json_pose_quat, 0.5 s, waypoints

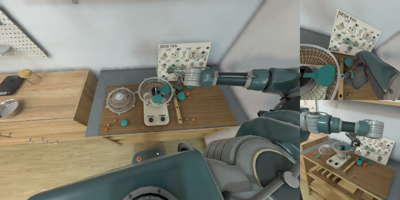R 476 -287 208, 9 14 -99, 84 -54 0, 12, tips 17 28 107, 18 66 108, 7 43 74, -10 40 66, -21 39 60. Base. Head -14 60. Camera 117 -21 725, 48 -11 -87, -23 -97 0
{"arm": {"position": [0.476, -0.287, 0.208], "rotation": [0.037, -0.875, -0.478, -0.073], "gripper": 0.012, "thumb": [0.017, 0.028, 0.107], "index": [0.018, 0.066, 0.108], "middle": [0.007, 0.043, 0.074], "ring": [-0.010, 0.040, 0.066], "little": [-0.021, 0.039, 0.060]}, "base": [0.000, 0.000, 0.000], "head": [-0.236, 1.052]}

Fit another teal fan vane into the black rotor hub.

{"arm": {"position": [0.480, -0.319, 0.063], "rotation": [0.072, -0.762, -0.637, -0.091], "middle": [0.007, 0.043, 0.073], "ring": [-0.010, 0.040, 0.065]}}
